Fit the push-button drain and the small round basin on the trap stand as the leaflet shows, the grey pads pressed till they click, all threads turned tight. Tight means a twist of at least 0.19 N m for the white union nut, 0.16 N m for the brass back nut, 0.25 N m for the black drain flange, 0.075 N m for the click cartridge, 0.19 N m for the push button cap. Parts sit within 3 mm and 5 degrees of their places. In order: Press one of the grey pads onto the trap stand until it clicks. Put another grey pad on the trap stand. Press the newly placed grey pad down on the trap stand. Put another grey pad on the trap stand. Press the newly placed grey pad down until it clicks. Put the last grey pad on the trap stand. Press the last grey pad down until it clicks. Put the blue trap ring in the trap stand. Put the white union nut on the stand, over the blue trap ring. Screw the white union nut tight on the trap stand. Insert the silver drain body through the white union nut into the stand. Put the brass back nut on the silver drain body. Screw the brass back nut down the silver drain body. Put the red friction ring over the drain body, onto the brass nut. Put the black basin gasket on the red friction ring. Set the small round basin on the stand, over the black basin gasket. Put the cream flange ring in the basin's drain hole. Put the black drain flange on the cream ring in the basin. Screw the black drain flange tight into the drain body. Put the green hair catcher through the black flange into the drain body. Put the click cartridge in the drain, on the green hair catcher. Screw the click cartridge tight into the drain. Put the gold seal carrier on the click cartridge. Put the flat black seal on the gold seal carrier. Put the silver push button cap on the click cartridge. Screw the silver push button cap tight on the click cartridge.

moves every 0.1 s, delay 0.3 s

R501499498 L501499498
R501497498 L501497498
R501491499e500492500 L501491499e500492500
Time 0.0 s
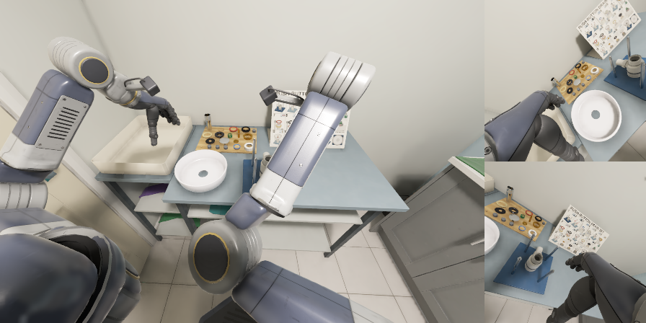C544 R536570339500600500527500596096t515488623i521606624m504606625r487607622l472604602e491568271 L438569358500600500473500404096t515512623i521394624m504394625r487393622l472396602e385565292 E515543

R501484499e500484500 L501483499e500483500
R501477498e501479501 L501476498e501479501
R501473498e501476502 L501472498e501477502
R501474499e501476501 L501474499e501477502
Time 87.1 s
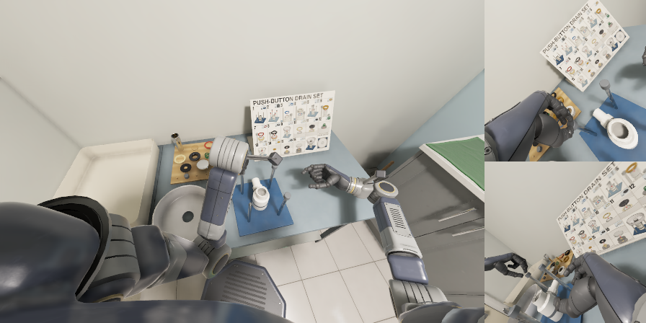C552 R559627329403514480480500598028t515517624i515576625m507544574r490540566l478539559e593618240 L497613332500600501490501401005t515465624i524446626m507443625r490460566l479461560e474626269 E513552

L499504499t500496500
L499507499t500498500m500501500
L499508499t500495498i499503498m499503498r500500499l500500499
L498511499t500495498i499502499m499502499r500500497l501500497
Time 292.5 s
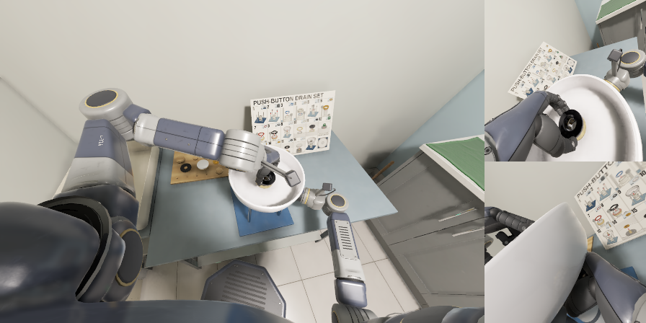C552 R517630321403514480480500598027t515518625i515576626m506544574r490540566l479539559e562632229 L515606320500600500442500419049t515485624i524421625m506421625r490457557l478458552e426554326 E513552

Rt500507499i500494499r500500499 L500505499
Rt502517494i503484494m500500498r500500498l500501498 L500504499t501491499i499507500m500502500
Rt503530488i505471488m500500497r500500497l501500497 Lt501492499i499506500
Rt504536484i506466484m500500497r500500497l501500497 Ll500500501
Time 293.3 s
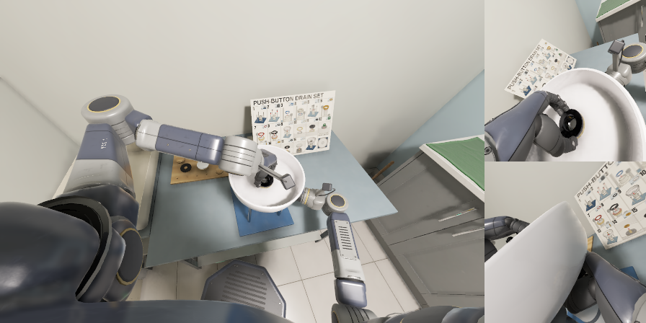C552 R517630321403514480480500598013t515528624i516567625m506544571r490540563l479539556e562632228 L515611321500600500442500419049t515485624i524420626m506421625r490457556l478458551e424557325 E513552

Lt501489499i499509499m500504500
Rm500500497r500501497l500501498 Lt501488499r499500499
hold
Rm500500497l500501498 Lt502490499i499508499l500500499
Rm500501498r499501499 Lt502491499i499507499m500503499
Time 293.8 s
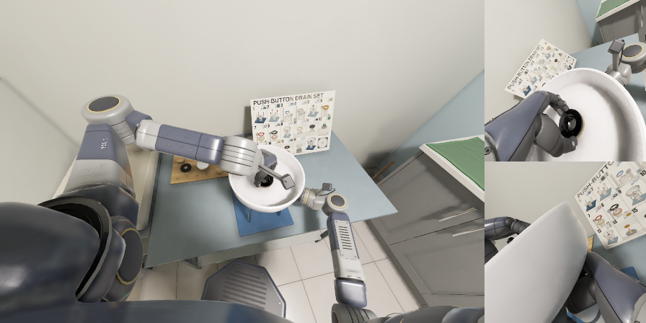C552 R517630321403514480480500598013t515528624i515567625m507544567r491540559l479539554e562632229 L515611321500600500442500419049t515485624i524420625m506421625r490457557l478458552e424557325 E513552

Lt502493499m500502499
Li499506500m500502500l501500500
Rm500501499r500501499l500501499 L500500499500511500500r500500501l501500501
Re501499501 L501501499500531500500t502491499i499508499e472492489
L500501499500543501500t500491499i499509499m500503499e470467485
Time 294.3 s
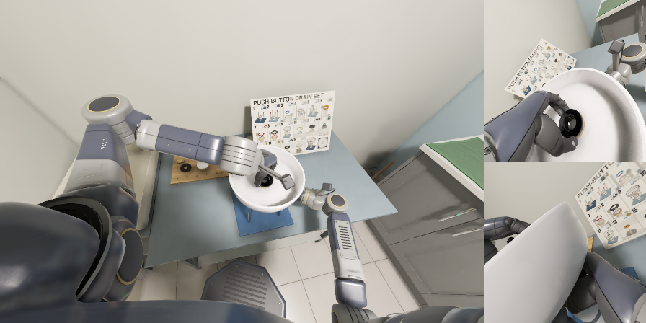C552 R517630321403514480480500598013t515528624i515567625m507545563r490541557l479541552e562632229 L515611321500600500442500419049t515485624i524420625m506421625r489457556l478458551e424557325 E513552

L499500499500541500500r500499499e481456486
L501500500500536499500l500500499e490474491
L502500500500533499500
L501500500500534500500
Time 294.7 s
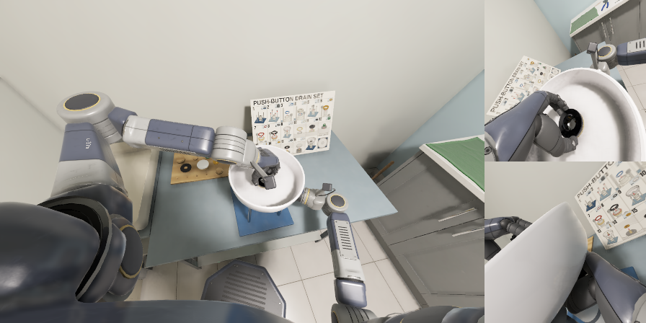C552 R517630321403514480480500598014t515527624i515567625m507545563r490542556l478542551e562632229 L515611321499600500415499447049t516484624i524420625m506421625r490458557l478458552e416551322 E513552

L501500499500536500500
L501500499500538500500
L501500499500543500500e522527511
L502500498500551500500
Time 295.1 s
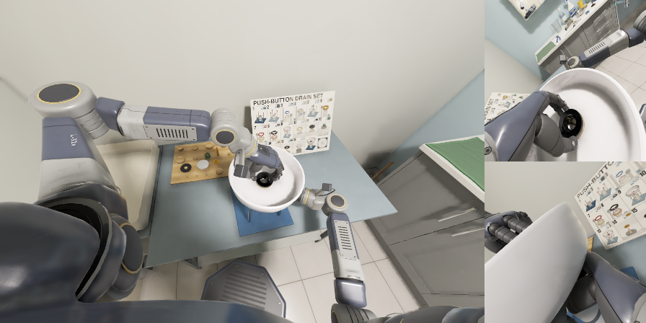C552 R517630321403514480480500598014t515527624i515567625m507546563r490542556l478542551e562632229 L515611322499600500400499497049t515484624i524420625m506421625r490457556l478458551e413549320 E513552

L502500498500557500500e547514516
L502500497500558500500
L501500497500558501500e557497511
L500500496501558501500
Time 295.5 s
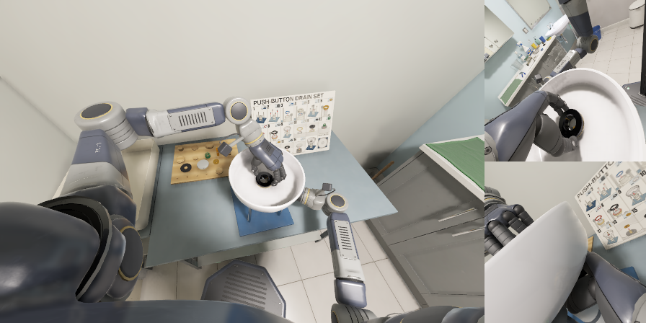C552 R517630321403514480480500598014t515527624i515567625m507546563r490542556l478542551e562632229 L516611322500600500419500559049t515485624i524420625m506422625r490457556l478458551e422562325 E513552

L500500497501545500500t500495500i500504500m500501500e546494503
L500500498500522501500t500499500i500499500m500499500
Lt500501500i500498500m500498500
Lt500502500i500497500m500497500
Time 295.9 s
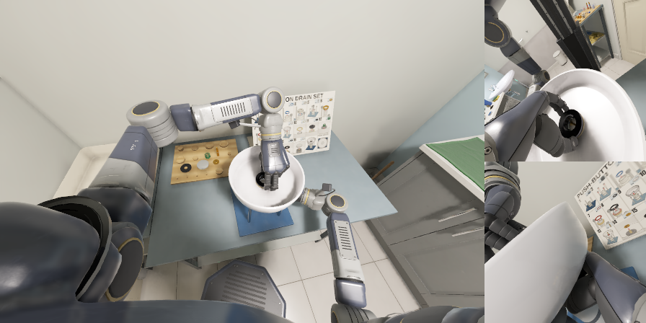C552 R517630321403514480480500598014t515527624i515567625m507546563r490542556l478542551e561632228 L517611321500600500494500600049t515485624i524421625m506422625r490457556l478458551e446562329 E513552

Lt500503500i500496500m500496500
Lt500504500m500495500r500501502l500501501
Lr500500504l501503503
Lr500501504l500501504
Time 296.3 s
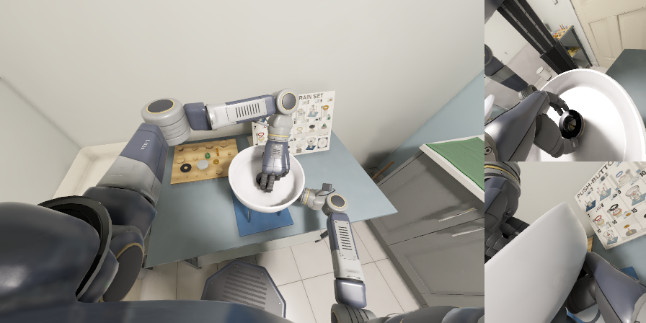C552 R517630321403514480480500598014t515527624i515567625m507546563r490542556l478542551e561632228 L517611320499600500514500599053t515487624i524419625m506420625r490457556l478458551e452561329 E513552

L499500500501487499500t500503500i500497500m500497500r500503504l501501503
L498500500501463499500r500503504l500499504e463503499
L497500499500447500500r500501504l501501505
L496499499500441500500r500500504e441504490
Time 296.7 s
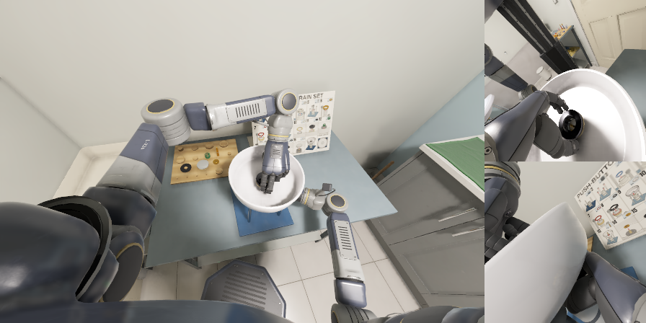C552 R517630321403514480480500598014t515527624i515567625m507546563r490542556l478542551e562632228 L517611320499600500514500599060t515491624i524416626m506415625r490457559l478460553e451561329 E513552

L497499499500441499500r500500502e442496486
L498499499500443499500r500500502
L499499499500448499500e461481485
L499499499500456499500e475467488
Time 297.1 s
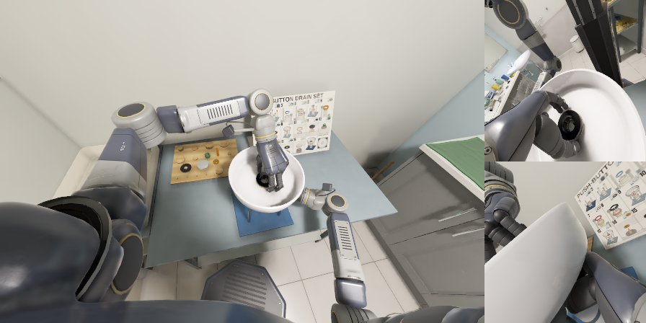C552 R517630321403514480480500598014t515527624i515567625m507546563r490542556l478542551e562632228 L516612321499600501446499584065t515493624i524413626m506413625r490460564l479461559e432563327 E513552

L499500498500462499500
L499500498501464499500e497459492
L499500498500467500500
L500499498500469500500e507481499
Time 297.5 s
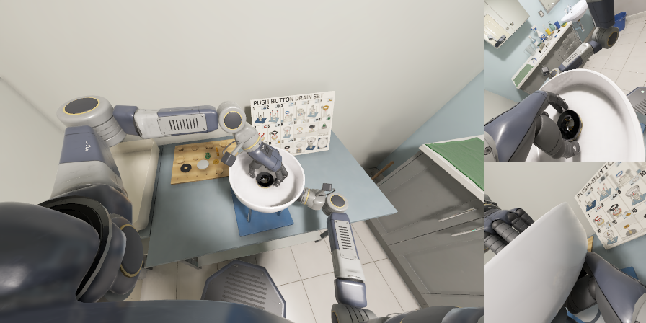C552 R517631321403514480480500598014t515527624i515567625m507546563r490542556l478542551e562632229 L516612321499600500402499522065t515493624i524413626m506413625r490460566l479461559e415554321 E513552

L500499498500470500500e506509505
L500500499500468500500e509530510
L501500500500460499500e520546515
L501499500501453499500t500498500i500502500m500502501e536539519
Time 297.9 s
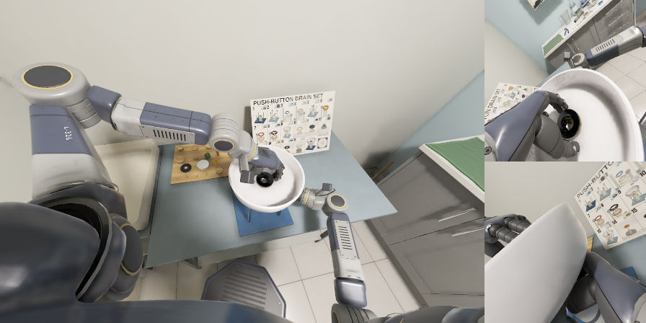C552 R517630321403514480480500598014t515527624i515567625m507546563r490542556l478542551e562632229 L515612321499600500404499472065t515493624i524413626m506413625r490460566l479461559e415539319 E513552

Re501497500 L500499500501447500500t500495500m500502500e556516519
L501500499500444501500t500498500i500501500
L501500498501461501500t500495500i500505500m500505500
L500499498501485501500t500496500
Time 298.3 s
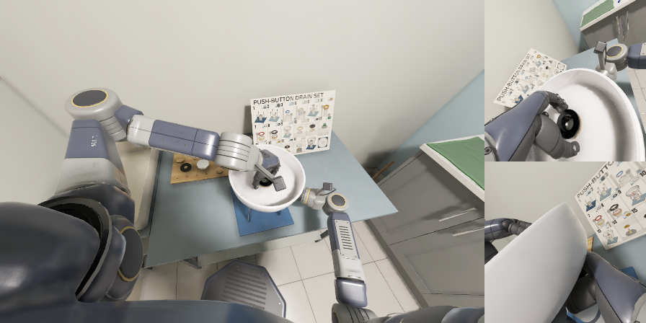C552 R517630321403514480480500598014t515527624i515567625m507546563r490542556l478542551e562632229 L516612320500600500436500423065t515493624i524413626m506413625r490460566l479461559e423555325 E513552

Lt500496500i500505500m500505500
Lt500496500i500501500m500502500
L499500499500500501500t501485498i499506499m500507498r500500498l500500498
L500500499500501501500t502474495i499512498m500512497r500500497l501500497
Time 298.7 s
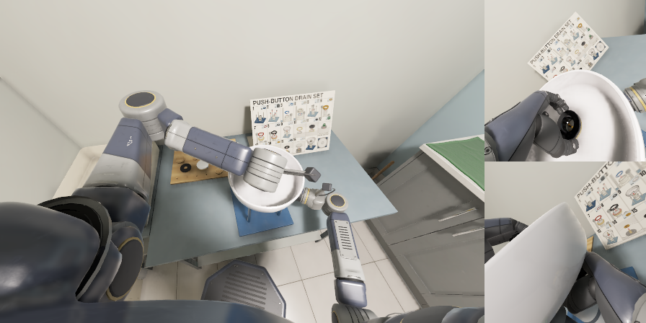C552 R517630321403514480480500598014t515527624i515567625m507546563r490542556l478542551e561632229 L515611320501600501486501401055t515488624i524418626m506417625r490460566l479461559e442557329 E513552

L500500499500518500500m500513497e479494497
L499500499499540500500i499513499m500514498r500500497l501499497
L498499499499549500500t500482497i499510499m500511498r500500497e440496486
L498500498500550500500t500486498i500507500m500508499l500500498e447494482
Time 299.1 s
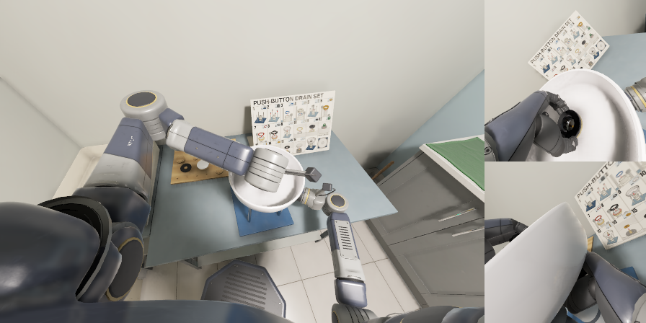C552 R517630321403514480480500598014t515527624i515567625m507546563r490542556l478542551e562632229 L516611320500600500486500401050t515484624i523420625m506419625r490460564l479461558e442557329 E513552

Re501501501 L500500498500546500500t500490499i500505500m501506499r500500497l500500498e459491483
L500499498499540499500t499493500i500504500m501505500l500500498
L500500499499537499500t499495500i499503500m501504500r500499497l500499498
L500500499500536499500t499496500r500499499
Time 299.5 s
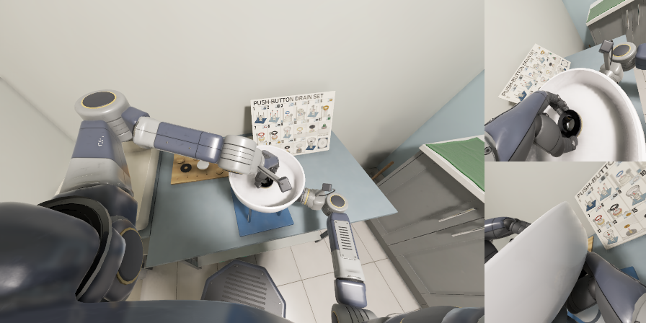C552 R517630321403514480480500598014t515527624i515566625m507546563r490542556l478542551e562632228 L516611321499600500427499431050t516484624i524421625m506419625r490460561l479460555e421553324 E513552

L500500499500535500500r500498500l500499500
L500500499499536500500t500494499m500505499l500500501e504515503
L500500499500540500500t500493499
L500500499500545500500t500492499i500504500m500506499r500499499l501500500e522521510
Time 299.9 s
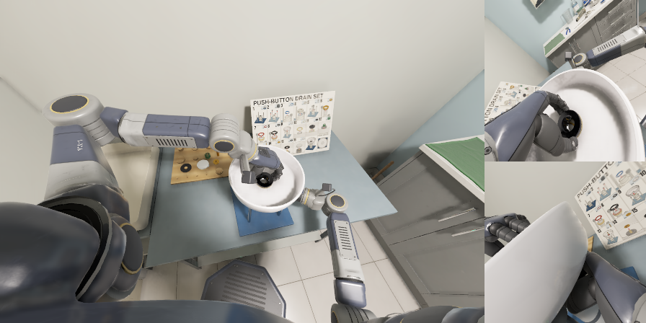C552 R517630321403514480480500598014t515527624i515567625m507546563r490542556l478542551e562632229 L516611321500600501402500482051t515486625i523420626m506419626r490459558l479460553e412554320 E513552

L500500499500549500500l500499499
L500500499500551500500t500492499i500504499r500499498e542510515
L500500499500553501500
L500500499501554501500e552497512
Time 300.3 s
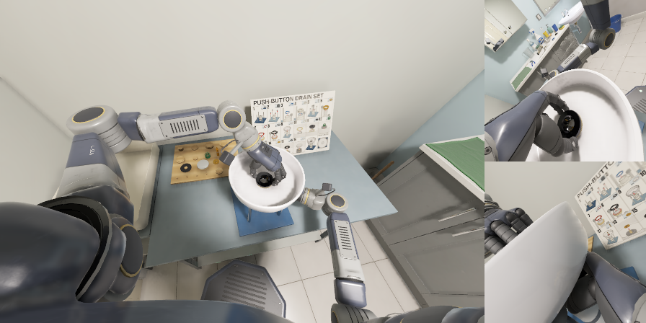C552 R517630321403514480480500598014t515527624i515567625m507546563r490542556l478542551e562632229 L516611321500600500409500541051t515486624i523420626m506419625r490458559l478459553e417562323 E513552

L500499498500543500500t500496500i500502500m500503500
L500499499500522500500t500499500i500500501m500501500r500500501
Lt500501500i500498500m500498500
L498499499t500502500i500497500m500497500
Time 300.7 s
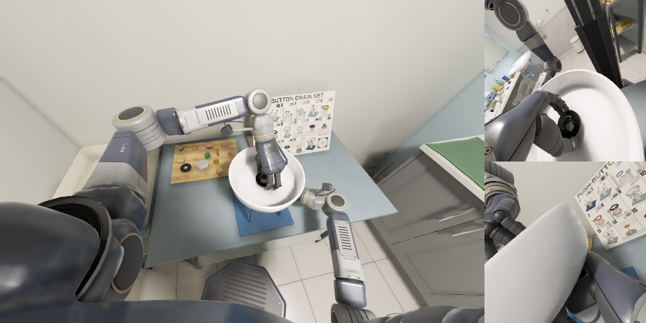C552 R517630321403514480480500598014t515527624i515567625m507546563r490542556l478542551e562632228 L516611321500600500466500594051t515486624i524421625m506419625r490457557l478458552e437565328 E513552

Lt500504500i500496500m500496500
hold
Rt504538483r500501500 L500500499t500503500i500497500r500501502l500500502
Li500499500l500500503
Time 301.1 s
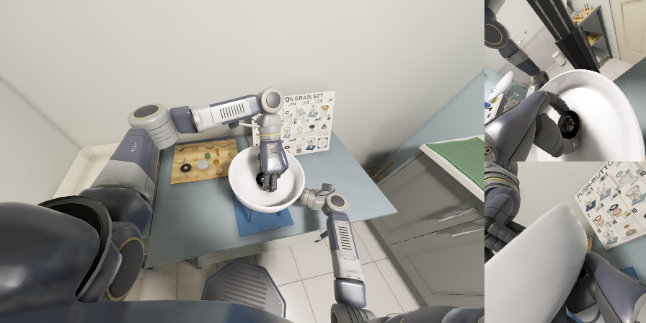C552 R517630321403514480480500598014t515527624i515567625m507546563r490542556l478542551e561632228 L516611321500600500485500599055t515488625i524419625m506417626r490457558l478458552e442565329 E513552

L499500499500490500500t500503500i500497500m500498500r500503504l501502504e490500499
L499500499500469500500r500502504l500501503
L499500499500452500500e454503491
L499500499500447500500r500500502l500500502
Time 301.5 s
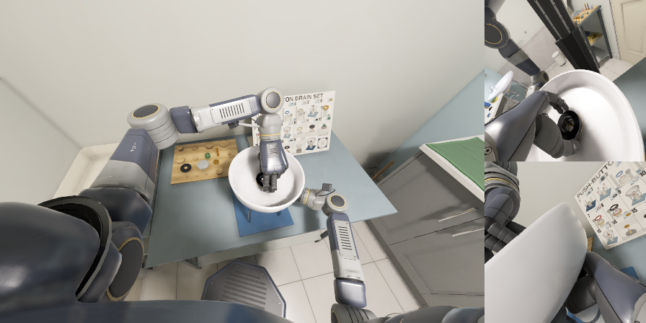C552 R517630321403514480480500598014t515527624i515567625m507546563r490543556l478542551e561632228 L516611321500600500485500599061t515491625i524415626m506415626r490458559l478459554e442565329 E513552

L499499499501447500500r500500503l501501503e456493486
L500499499501448499500e459484485
L500500499500451499500e469468487
L500500498500458499500
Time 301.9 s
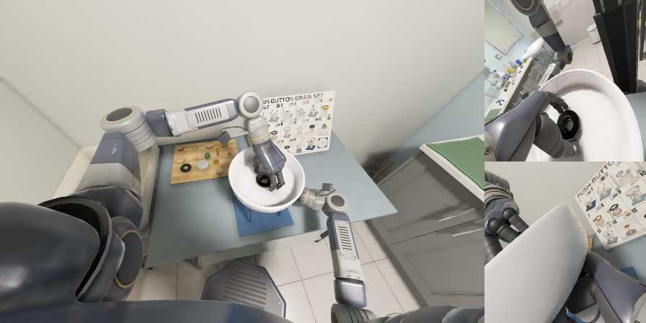C552 R517630321403514480480500598014t515527624i515567625m507546563r490543556l478542551e562632228 L516612321499600500430499572065t515493625i524413626m506413626r490460563l478460557e426565326 E513552

L500500499500464500500
L500500499500466500500e499476498
L500500498500466500500e503502503
L500500498500465500500e508524507
